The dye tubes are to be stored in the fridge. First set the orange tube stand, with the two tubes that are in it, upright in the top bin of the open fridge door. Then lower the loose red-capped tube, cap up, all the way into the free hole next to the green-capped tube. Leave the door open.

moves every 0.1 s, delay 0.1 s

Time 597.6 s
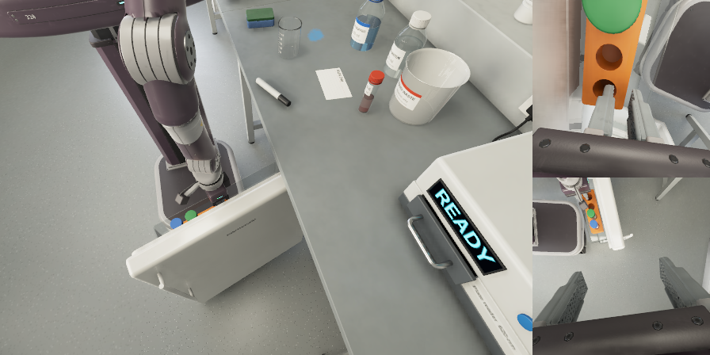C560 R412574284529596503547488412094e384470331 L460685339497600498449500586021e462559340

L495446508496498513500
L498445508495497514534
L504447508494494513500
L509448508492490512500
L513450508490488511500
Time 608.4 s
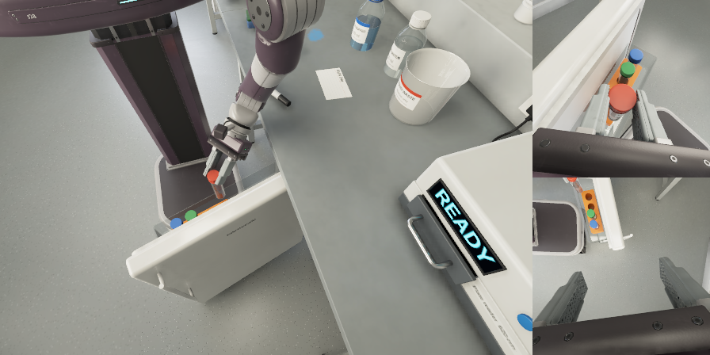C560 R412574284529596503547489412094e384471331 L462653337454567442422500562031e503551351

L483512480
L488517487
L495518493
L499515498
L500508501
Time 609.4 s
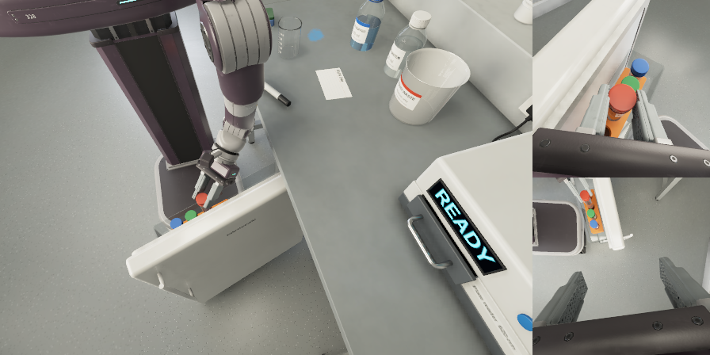C560 R412574284529596503547488412094e384471331 L454663327454567442422500563031e489558345

L499501500
L499503499
L500504500
L500505500
L500505500
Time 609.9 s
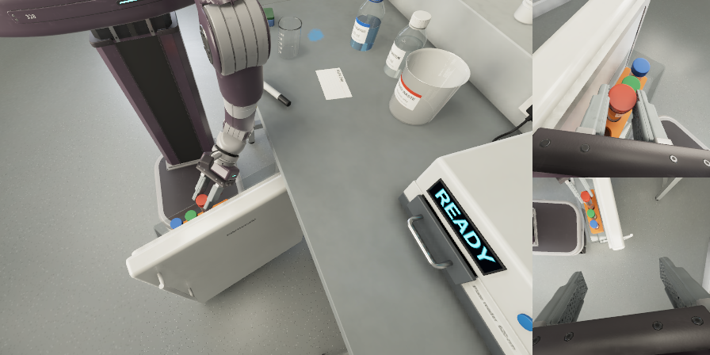C560 R412574284529596503547488412094e384471331 L454665327453567442422500563031e488559346

L500505501
L500504501
L500504501
L500505501
L500505501
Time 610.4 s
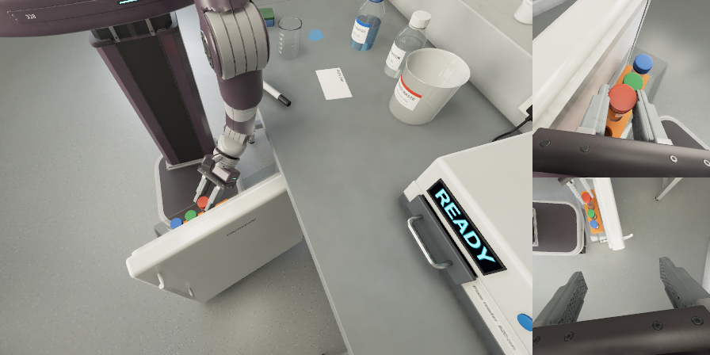C560 R412574284529596503547488412094e384471331 L454668327453567442422500563031e488562347

L500504500
L499504501
L499505501
L500505501
L500504501
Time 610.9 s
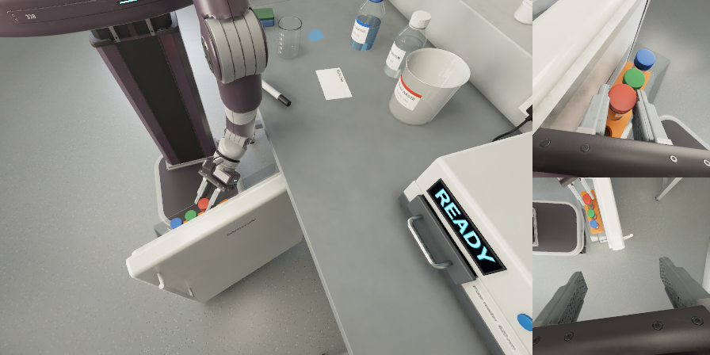C560 R412574284529596503547488412094e384471331 L454671327453567442422500563031e487565348

L500504501
L500505500
L500505500
L500504501
L500504501
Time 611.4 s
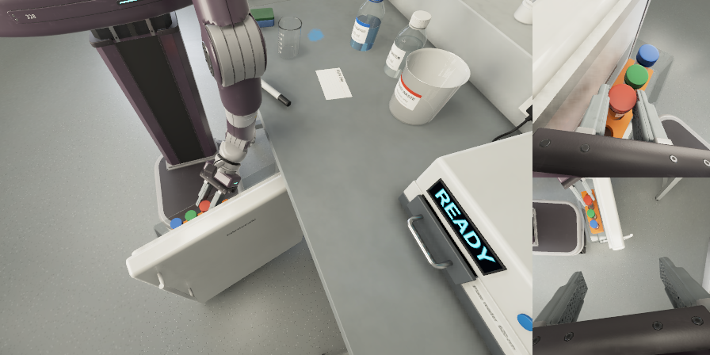C560 R412574284529596503547488412094e384471331 L454674327453567442422500563031e487568349

L500505501
L500505501
L500504501
L500504500
L499505501
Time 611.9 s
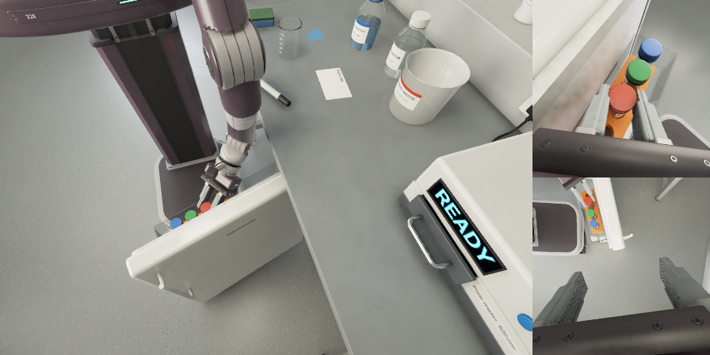C560 R412574284529596503547488412094e384471331 L454677327453567442422500563031e486570351

L500505501
L500499501
hold
hold
hold
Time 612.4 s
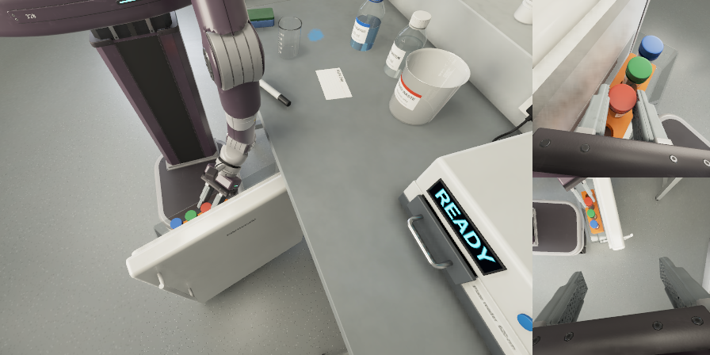C560 R412574284529596503547488412094e384471331 L454678327454567442422500563031e486572351

hold
hold
L500499500500500500510
hold
hold
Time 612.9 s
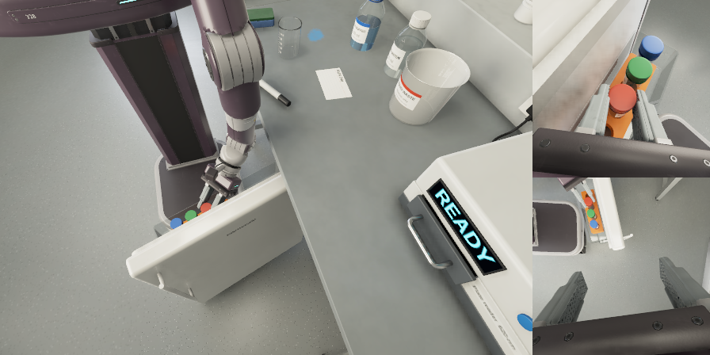C560 R412574284529596503547488412094e384471331 L454678327454567442422500563031e486571351

hold
L500499501
L502493504
L506485508
L506474510
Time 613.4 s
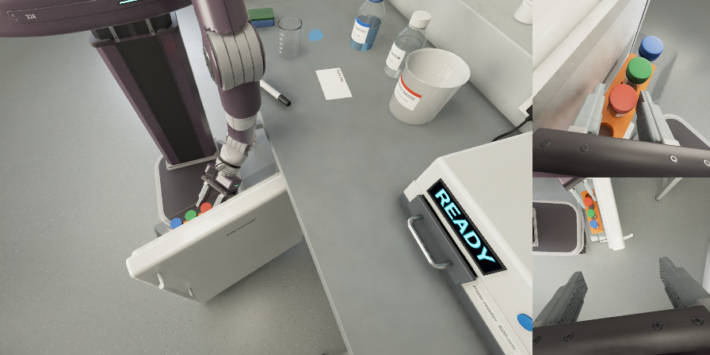C560 R412574284529596503547488412094e384471331 L454677327454567442422500563041e486570351

L505464510
L502456508
L498451506
L496451506
L496454506499500501500
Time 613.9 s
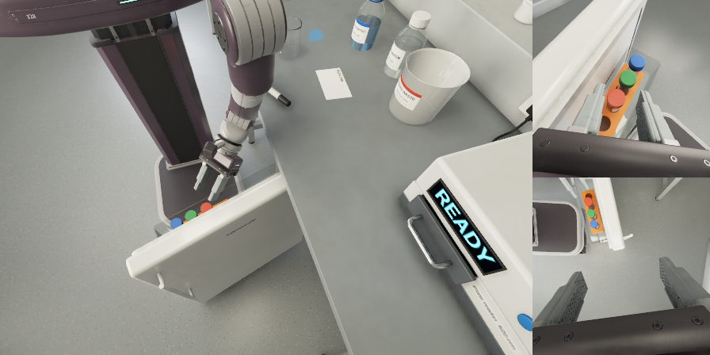C560 R412574284529596503547489412094e384471331 L456657332454568442422500562041e494553346

L497463504
L498475503
L498486502
hold
hold
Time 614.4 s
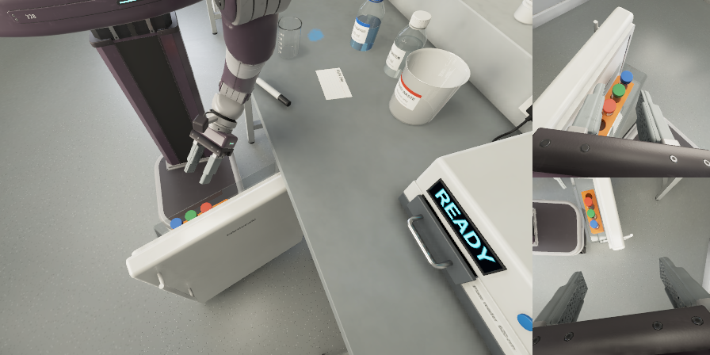C560 R412574284529596503547489412094e384471331 L455640334454567442422500562041e495539344

hold
hold
hold
hold
hold
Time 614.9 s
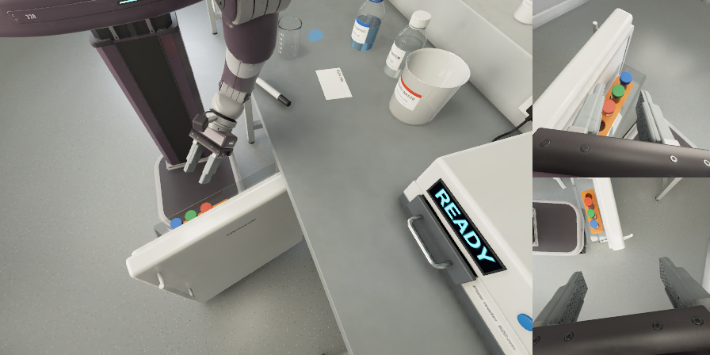C560 R412574284529596503547488412094e384471331 L455640334454567442422500563041e495539344

hold
hold
hold
hold
hold
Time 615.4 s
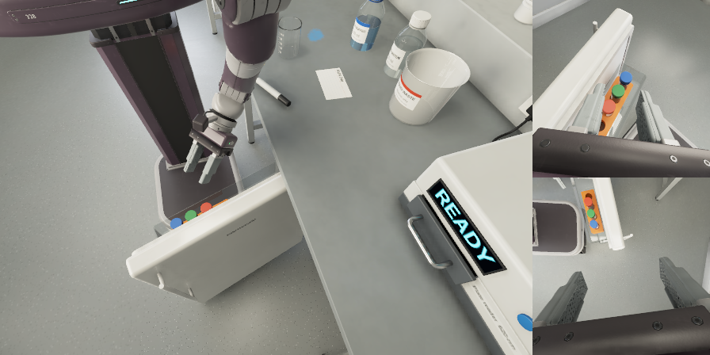C560 R412574284529596503547488412094e384471331 L455640334454567442422500563041e495539344

done
